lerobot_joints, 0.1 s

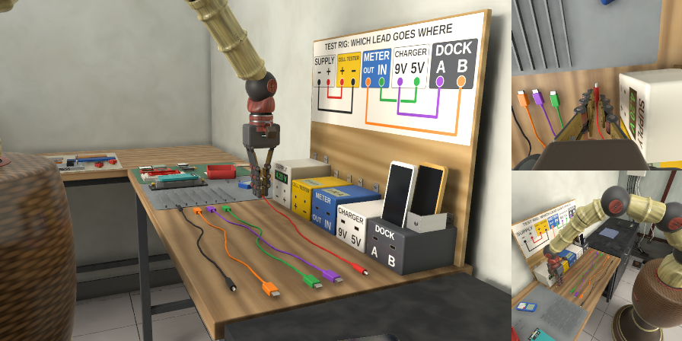R joints 12 44 24 69 0 42 -65, 714 -150 47, 1 0 -100, 79 -61 1, 9. Torso joints 266. Base. Camera -234 -738 328, 83 53 -20, 54 -84 0
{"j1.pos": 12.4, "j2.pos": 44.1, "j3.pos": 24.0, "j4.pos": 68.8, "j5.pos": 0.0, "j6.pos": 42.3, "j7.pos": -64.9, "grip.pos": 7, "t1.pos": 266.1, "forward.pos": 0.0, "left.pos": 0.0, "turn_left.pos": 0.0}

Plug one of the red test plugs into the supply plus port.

{"j1.pos": 12.5, "j2.pos": 42.7, "j3.pos": 23.8, "j4.pos": 69.4, "j5.pos": 0.1, "j6.pos": 43.5, "j7.pos": -48.2, "grip.pos": 0, "t1.pos": 266.0, "forward.pos": 0.0, "left.pos": 0.0, "turn_left.pos": 0.0}
